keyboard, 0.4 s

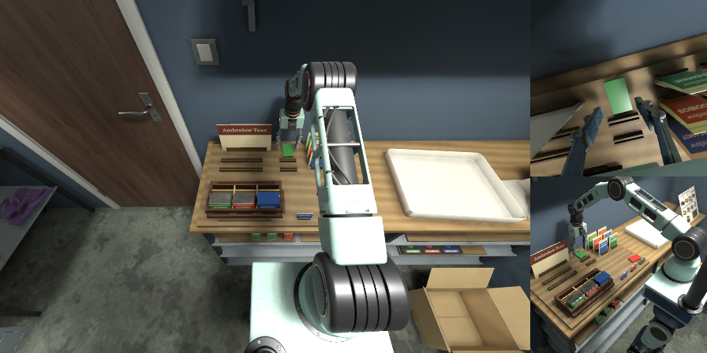R 108 701 675, 0 100 0, 100 0 1, 72. Base. Head 0 55. Camera 1581, 0 82 57, 100 0 0

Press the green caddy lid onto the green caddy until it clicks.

> d4 f17 w12
